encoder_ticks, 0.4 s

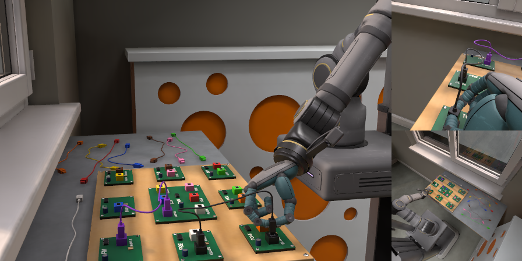R joints -103 42 -51 124 -4 -18 94, 360 386 844, 6 60 -80, 100 -7 2, 1, tips 16 29 90, 16 47 92, 6 38 53. Torso joints 510. Base. Camera 577 965 1133, -17 -96 -22, -98 17 -1
872,2528,1468,3462,2006,1843,3122,1,16,29,90,16,47,92,6,38,53,510,0,0,2048

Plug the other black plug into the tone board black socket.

878,2560,1476,3465,2009,1796,3114,0,19,49,78,20,29,78,6,38,52,509,0,0,2048
